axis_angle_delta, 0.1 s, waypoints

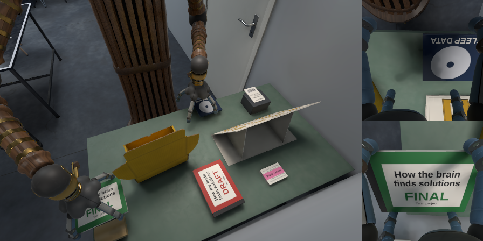R 715 -274 116, 2 -1 -100, 57 82 0, 195, tips 0 -113 176, 110 -4 177, -4 110 177, -111 4 177. L 294 252 68, 0 0 -100, -80 60 0, 195, tips 0 116 175, 116 0 175, 0 -116 176, -116 0 175. Base. Camera 925 29 849, -57 12 -81, 23 97 -2

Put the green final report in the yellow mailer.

right position: -7.6 -2.2 0.0; rotation: 0.54 0.74 -0.40 0.9; gripper: 18.9; thumb: -0.1 2.8 0.7; index: -3.9 1.3 0.7; middle: 1.4 -3.6 0.7; ring: 3.6 -2.0 0.7
left position: 0.0 0.0 0.0; rotation: 0.99 -0.04 -0.11 0.1; thumb: 0.0 0.0 0.0; index: 0.0 0.0 0.0; middle: 0.0 0.0 0.0; ring: 0.0 0.0 0.0
base: 0.0 0.0 0.0
